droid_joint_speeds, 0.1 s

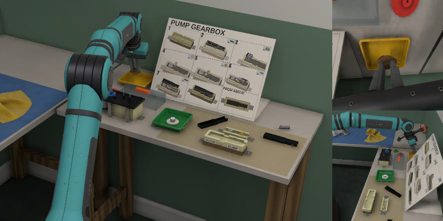R joints -26 33 67 -2 60 6, 956 427 74, 33 13 -94, -36 93 0, 13. Camera -618 -743 986, 73 47 -49, 56 -83 3

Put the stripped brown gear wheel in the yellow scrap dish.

[-0.01, 0.00, 0.02, 0.00, -0.02, 0.01, 1.00]
